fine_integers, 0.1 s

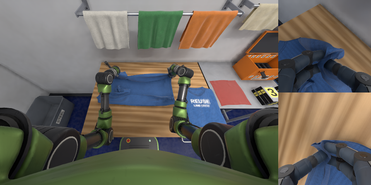R 671 -282 901, 41 0 -91, -81 -46 -36, 0, tips 0 -4 141, 12 7 144, -12 7 144. L 623 204 988, 65 27 -71, 57 -79 22, 0, tips 0 4 140, 12 -8 144, -12 -6 144. Base. Head 0 60. Camera 101 -1 1558, 50 0 -87, 0 -100 0
67137,-28219,90087,-24622,14929,-5249,0,0,-437,14058,1151,727,14395,-1151,677,14413,62257,20351,98823,-26981,-10076,-11800,0,0,446,14042,1151,-765,14394,-1152,-605,14383,0,0,0,-16,10491

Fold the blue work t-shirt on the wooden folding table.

64980,-28701,90231,-24397,13349,-7193,0,0,1756,12649,1152,-1253,13372,-1152,-1329,13371,60064,20414,98329,-27104,-9497,-12331,0,0,-1717,12703,1151,1245,13370,-1152,1231,13352,-11,2,0,-8,10488
